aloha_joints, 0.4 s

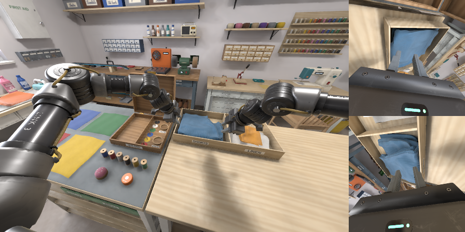R joints 110 28 -110 98 -50 -5 66, 654 -127 1034, 47 31 -82, -87 0 -50, 32. L joints 109 27 -110 94 -49 -4 64, 670 122 1034, 47 -31 -82, 87 0 50, 32. Torso joints 720. Base. Camera 137 20 1434, 80 19 -57, 23 -97 0
[1.899, 0.463, -1.912, 1.635, -0.861, -0.067, 1.117, 0.29, 1.917, 0.489, -1.921, 1.709, -0.869, -0.093, 1.157, 0.29, 0.720, 0.000, 0.000, 0.000]

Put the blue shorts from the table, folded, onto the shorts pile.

[1.999, 0.572, -1.879, 1.850, -0.979, -0.030, 1.238, 0.40, 2.029, 0.595, -1.911, 1.902, -0.960, -0.031, 1.267, 0.40, 0.721, 0.000, 0.000, 0.000]
